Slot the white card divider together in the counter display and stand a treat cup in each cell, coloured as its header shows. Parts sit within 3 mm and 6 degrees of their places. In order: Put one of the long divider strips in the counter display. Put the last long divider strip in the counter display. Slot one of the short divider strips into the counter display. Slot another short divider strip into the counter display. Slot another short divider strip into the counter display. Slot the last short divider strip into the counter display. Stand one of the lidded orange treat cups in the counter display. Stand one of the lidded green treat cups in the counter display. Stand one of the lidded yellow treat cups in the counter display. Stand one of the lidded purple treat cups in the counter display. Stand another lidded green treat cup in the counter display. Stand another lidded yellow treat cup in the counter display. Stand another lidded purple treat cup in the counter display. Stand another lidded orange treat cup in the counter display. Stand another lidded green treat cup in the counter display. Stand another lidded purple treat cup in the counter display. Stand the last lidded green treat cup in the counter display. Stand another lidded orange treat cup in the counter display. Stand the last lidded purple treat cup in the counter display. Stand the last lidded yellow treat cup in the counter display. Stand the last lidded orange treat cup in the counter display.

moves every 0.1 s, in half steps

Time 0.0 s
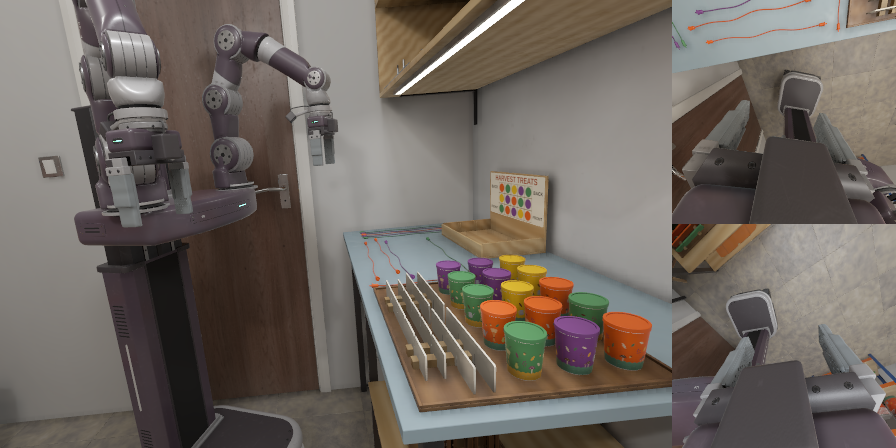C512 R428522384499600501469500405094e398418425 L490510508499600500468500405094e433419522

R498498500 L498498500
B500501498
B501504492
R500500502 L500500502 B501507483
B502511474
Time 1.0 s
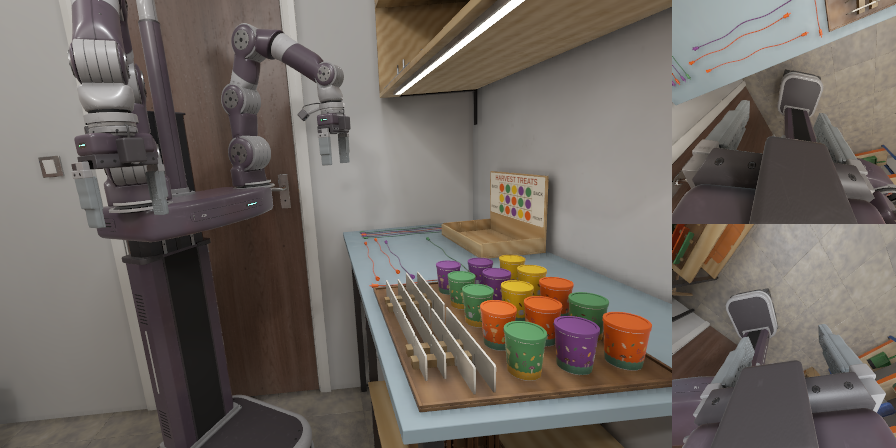C512 R413522388500600501449501414094e393418434 L500510497499600500449500414094e445419523

B506529433
B507530428
B508532424
B508533421
B508534419
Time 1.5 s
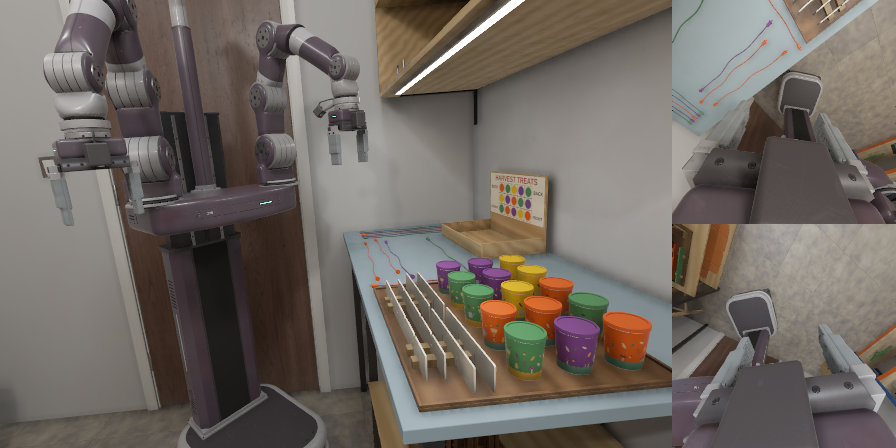C512 R396522400500600501427501431094e389418449 L509510481499600501427500431094e463419521

B509535417
B509535416
B508535417
B508534419
B508533420
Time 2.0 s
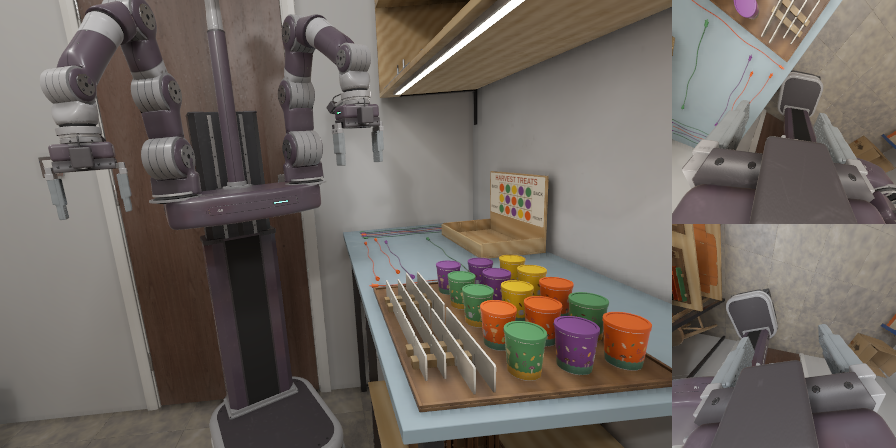C512 R381522418500600501410501457094e389418466 L513510460499600501410500457094e482419512

B508532423
B507531427
B507529432
B506526437
B505524443
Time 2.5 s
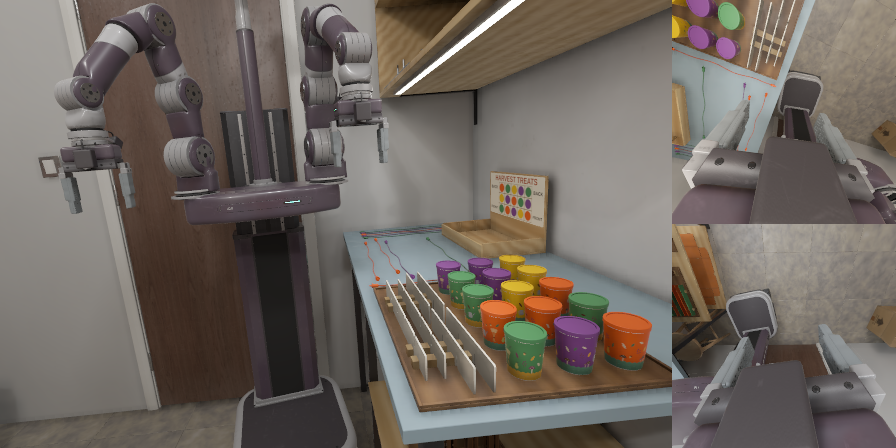C512 R373522436500600501402500481094e394418481 L512510442499600501402500481094e496419500

B505521449
B504518457
B503515465
B502512473
B502508480
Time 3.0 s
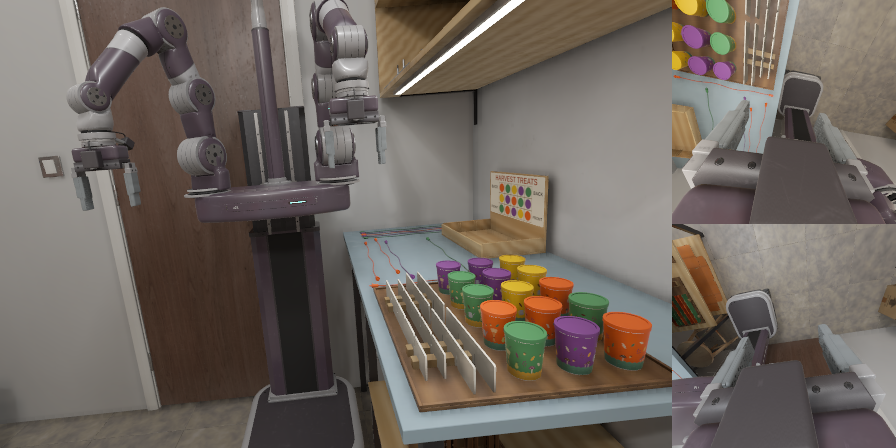C512 R371522446500600501400500495094e398418488 L510510433500600501400500495094e502419492

B501504489
hold
hold
hold
hold
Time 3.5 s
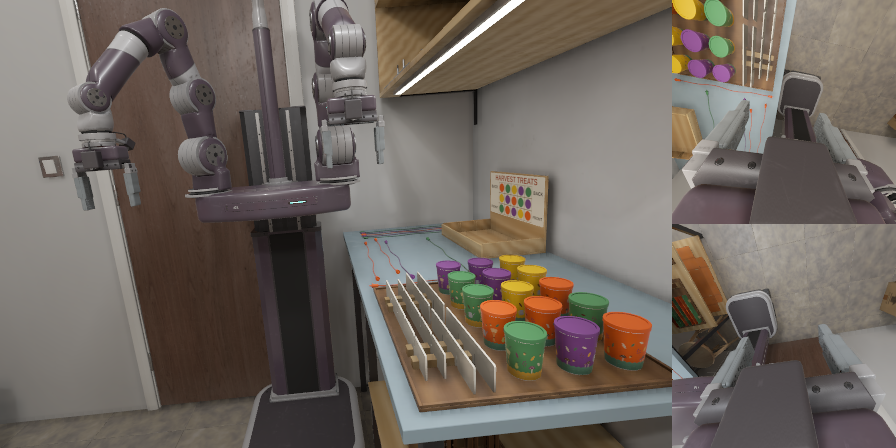C512 R370522447501600501400501496094e398418489 L509510432500600501400500496094e502419491

hold
E506500
E526500
E557501
E591501
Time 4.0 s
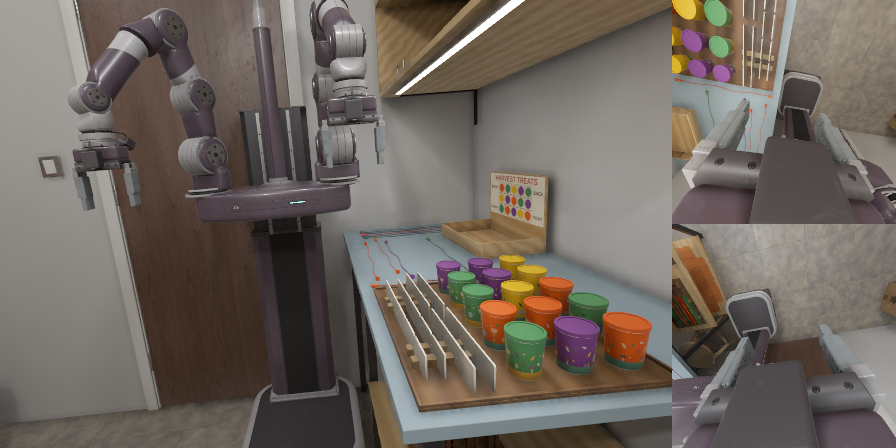C512 R371522447501600501400501496094e398418489 L509510432500600501400500496094e502419491

E620502
E638502
E642502
E633501
E611501
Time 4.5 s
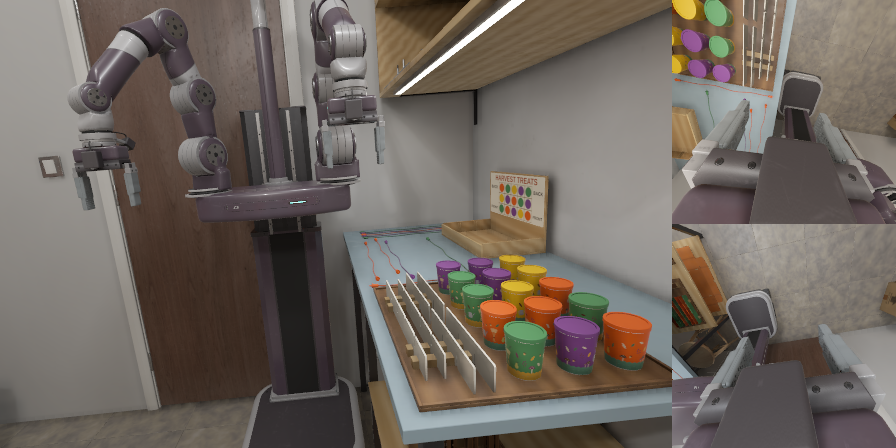C512 R371522447500600501400501496094e398418489 L509510432500600501400500496094e502419491

E578501
hold
hold
hold
hold
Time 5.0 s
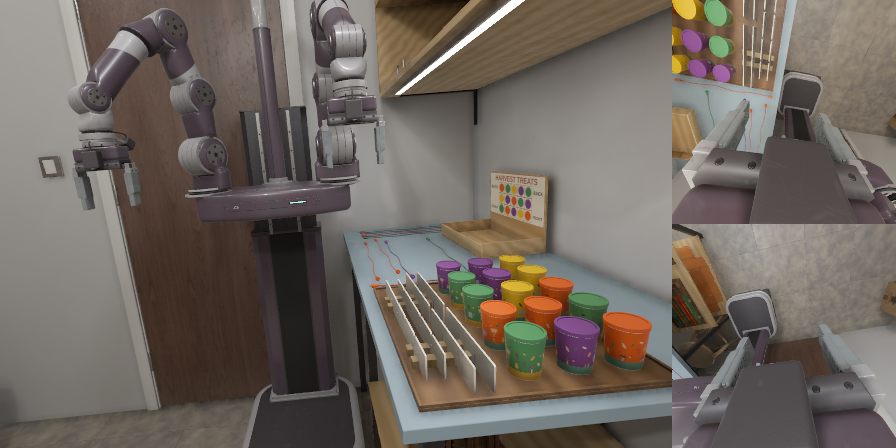C512 R371522447501600501400501496094e398418489 L509510432500600501400500496094e502419491

hold
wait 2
L511530482
L520562463498500501500
L527580450496500499500
L529584448496500499460
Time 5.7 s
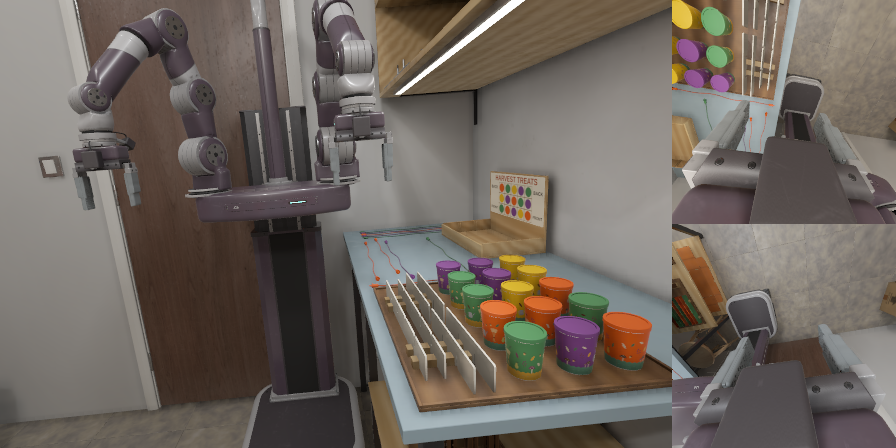C512 R371522447501600501400501496094e398418489 L511518427499600501400499496094e504422480

L527584450496500499460
L528582452496500499460
L527582450494500500500
L527584450
L529584450493502498460
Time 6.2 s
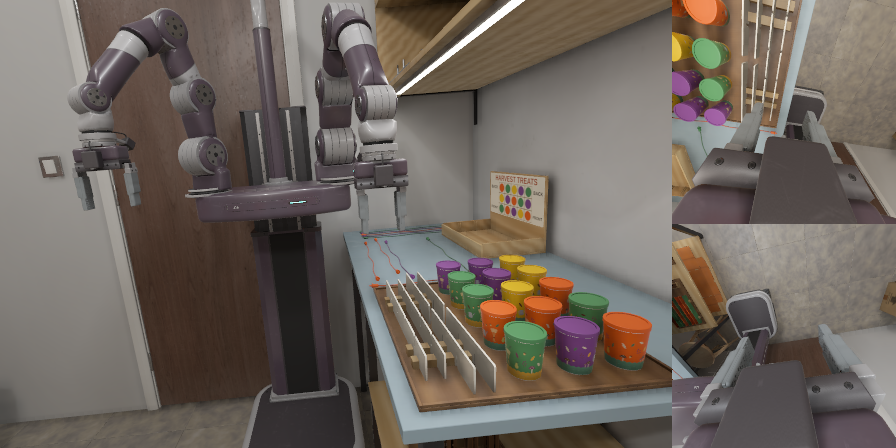C512 R371522447501600501400501496094e398418489 L519541413499600498400499496058e510435459

L529582450493502498464
L527582450
L527582450496500499500
L529580448494500500500
L529574448
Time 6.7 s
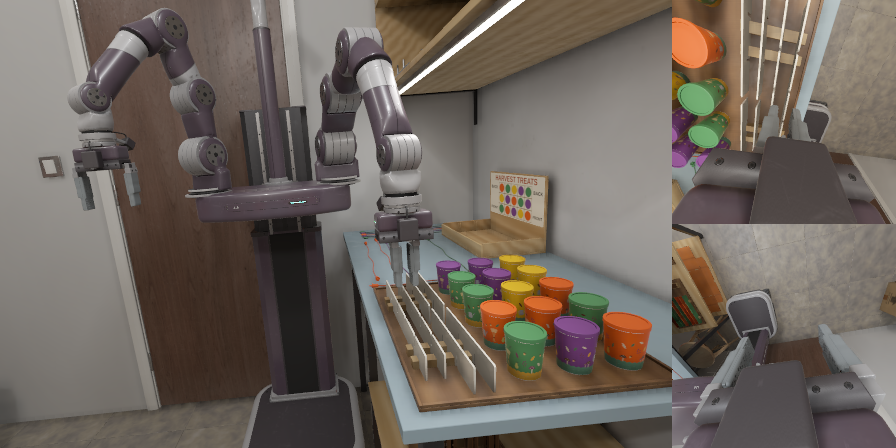C512 R371522446501600501400501496094e398418489 L527566398500600495400499497018e516454443

L528554452
L524530460
L514510477
L504500493498500499500
L500498500
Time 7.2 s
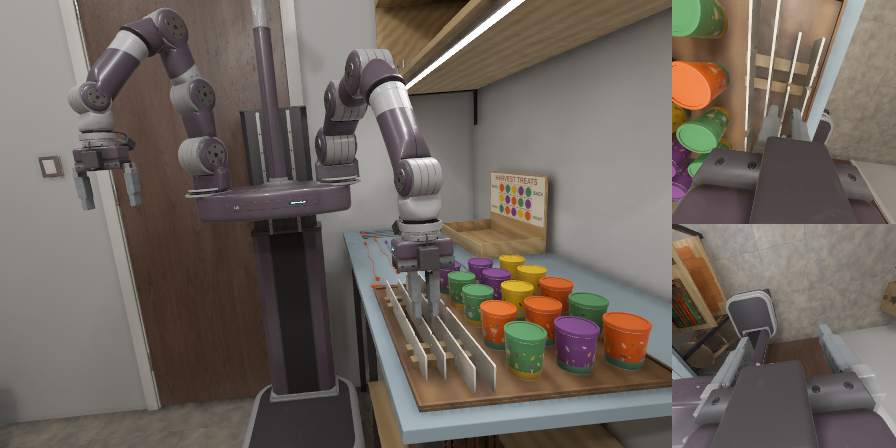C512 R371522447500600501400500496094e399418489 L532574389500600494400500497018e519464437

hold
hold
hold
L500518500
L499538502498500501500
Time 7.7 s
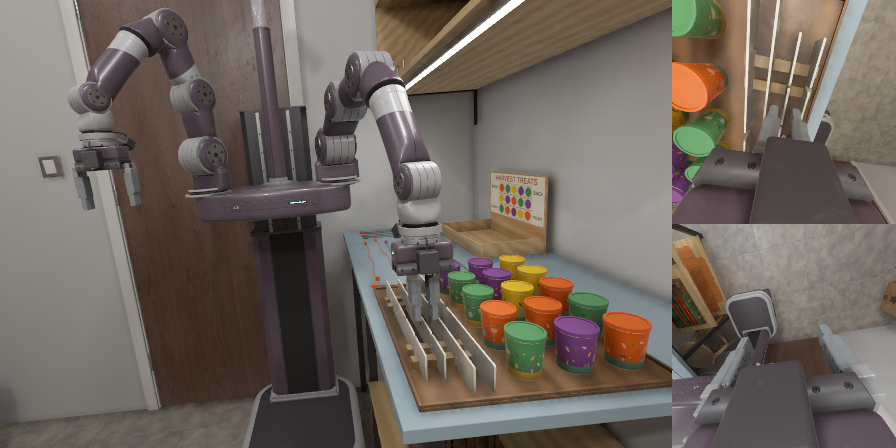C512 R371522447500600501400501496094e398418489 L531577389500600493400500497018e520465436

L499542502
L501534502
L500522500
L499510502500500500482
hold
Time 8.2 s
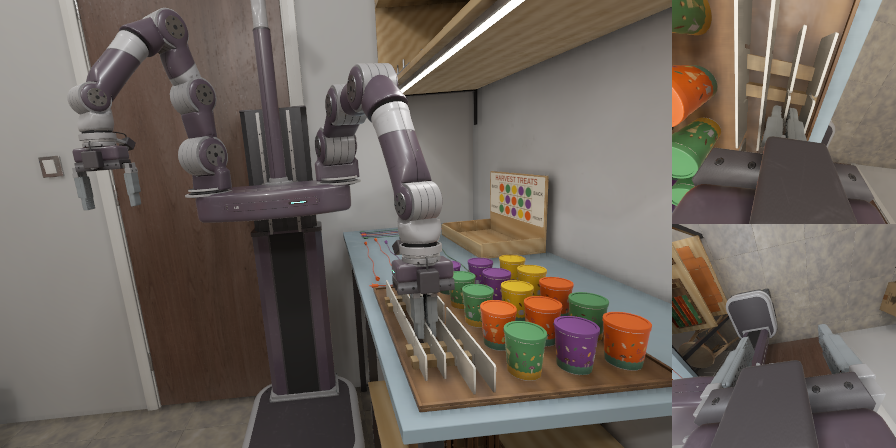C512 R371522447500600501400501496094e398418489 L531583389500600493400500497002e520471434

L501496502
hold
hold
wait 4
L499496504
hold
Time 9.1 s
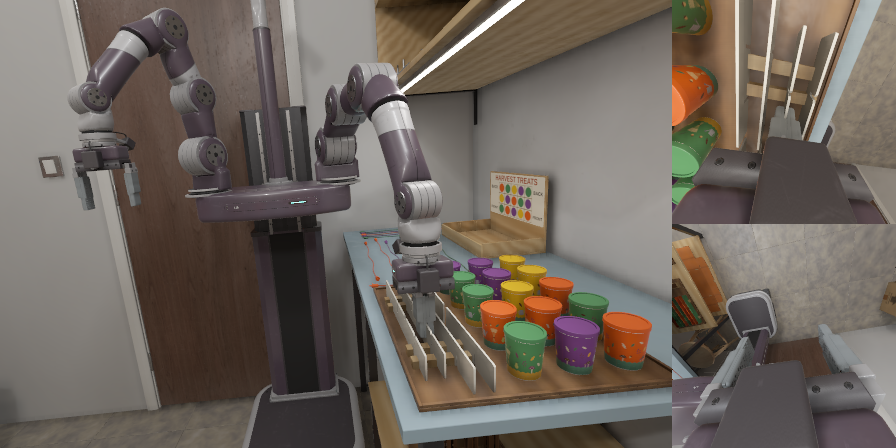C512 R371522447500600501400501496094e398418489 L531583389500600493400500497002e520471435

hold
hold
L501462502
L501426502
L506414500499500498500
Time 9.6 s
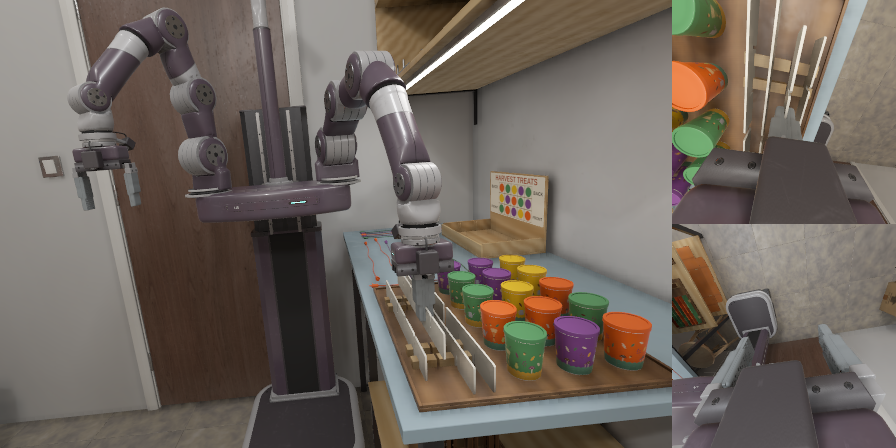C512 R371522446500600501400500496094e398418489 L532573390500600492400500497002e520465437

L518424497
L549446488501500498500
L577470479502500493500
L599484475502500491500
L609486474502498491500
